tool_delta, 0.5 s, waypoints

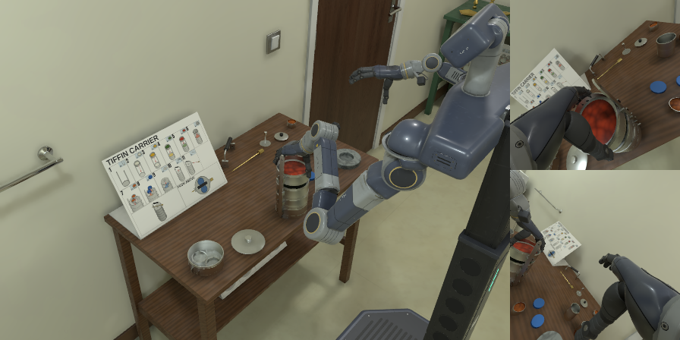R 405 896 1594, -50 86 6, -86 -50 12, 96, tips 15 -28 114, 22 121 114, 4 121 116, -13 122 112, -28 115 94. L 139 1063 1372, -1 100 2, 72 2 -70, 96, tips 15 13 122, 21 -111 120, 4 -111 124, -13 -108 121, -28 -103 103. Base. Camera 1255, 0 62 79, 100 0 0

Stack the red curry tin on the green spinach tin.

R500500500500500500500i500500500m500500500r500500500l499503497 L501501515500500500498t497485502i498512504m502517502r501511502l500500500 B500500500
